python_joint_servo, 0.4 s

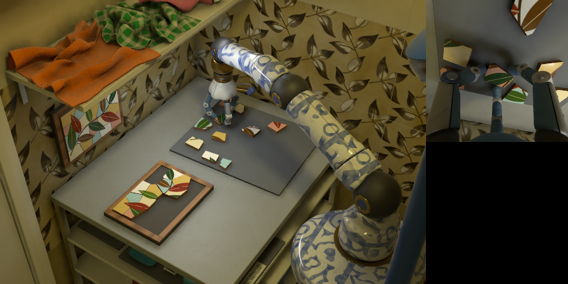R joints 19 64 -11 40 9 77 -106, 647 -254 26, -1 0 -100, 18 98 0, 45, tips 0 -30 147, 27 16 146, -26 15 147. Torso joints 441. Base. Camera -162 1028 1206, 42 -63 -65, -84 -55 -1
arm.servo_j([0.337, 1.118, -0.186, 0.696, 0.162, 1.342, -1.846])
arm.gripper.move(0.045)
arm.move_thumb(0.000, -0.030, 0.147)
arm.move_index(0.027, 0.016, 0.146)
arm.move_middle(-0.026, 0.015, 0.147)
torso.move(0.441)
base.move(0.000, 0.000, 0.000)

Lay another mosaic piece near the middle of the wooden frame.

arm.servo_j([0.338, 1.122, -0.185, 0.694, 0.162, 1.339, -1.846])
arm.gripper.move(0.024)
arm.move_thumb(0.000, -0.024, 0.146)
arm.move_index(0.021, 0.011, 0.145)
arm.move_middle(-0.017, 0.010, 0.145)
